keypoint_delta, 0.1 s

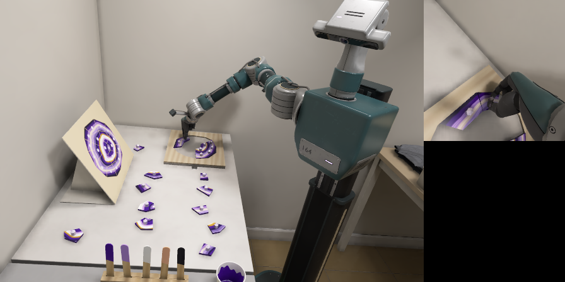R -67 679 1310, 0 100 1, -29 -1 96, 1, tips 16 35 124, 16 57 125, 6 45 63, -10 43 56, -22 42 51. Base. Camera 1512, 5 47 88, 99 -10 0

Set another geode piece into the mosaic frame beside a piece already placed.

R498500500500500503502500494t502511497i502489496m500500500r500500500l501499500 B500500500
